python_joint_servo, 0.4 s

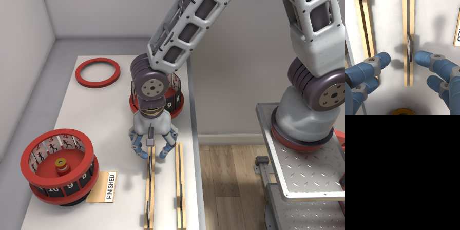R joints -11 22 124 0 34 12, 713 85 127, 0 0 -100, 100 -1 0, 29, tips 18 -22 146, 18 23 147, -18 41 147, -18 -41 146. Torso joints 411. Base. Camera 677 619 807, -2 -70 -72, -100 3 0
arm.servo_j([-0.196, 0.388, 2.164, -0.004, 0.589, 0.209])
arm.gripper.move(0.029)
arm.move_thumb(0.018, -0.022, 0.146)
arm.move_index(0.018, 0.023, 0.147)
arm.move_middle(-0.018, 0.041, 0.147)
arm.move_ring(-0.018, -0.041, 0.146)
torso.move(0.411)
base.move(0.000, 0.000, 0.000)

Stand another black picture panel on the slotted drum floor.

arm.servo_j([-0.191, 0.478, 2.142, -0.005, 0.521, 0.204])
arm.move_thumb(0.018, -0.022, 0.147)
arm.move_ring(-0.018, -0.041, 0.147)
